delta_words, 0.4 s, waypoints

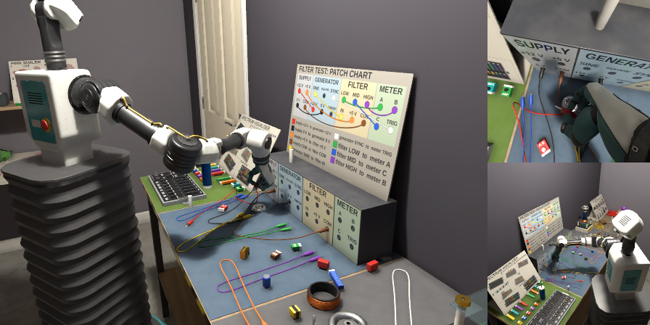R 21 541 1315, -56 79 25, 83 54 16, 0, tips 19 35 106, 19 55 108, 7 45 63, -10 43 56, -22 42 51. Base. Camera 637, -1 32 95, 100 3 0

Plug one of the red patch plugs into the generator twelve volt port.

R right 24 down 27 away 3 tipnear 7 cw 26 tipright 7 close 1t502517490i504483488m500500499r500500500l500500500 B500500500
